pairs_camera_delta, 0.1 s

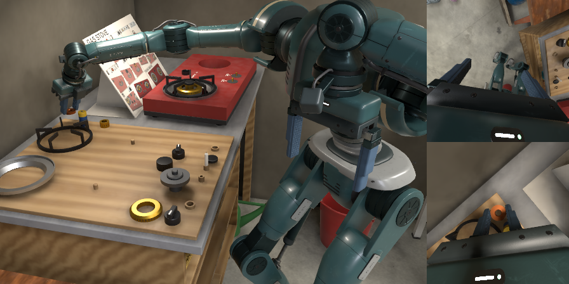R -462 -110 1276, -34 66 68, 63 -38 68, 33. L 167 34 597, 0 87 49, -64 -37 67, 110. Base. Camera 586, 0 -88 -48

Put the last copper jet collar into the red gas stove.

R: position x=+32 y=-38 z=-11 rotation rx=+0.0 ry=+1.3 rz=+0.7 grip=-33 | L: position x=+0 y=+0 z=+0
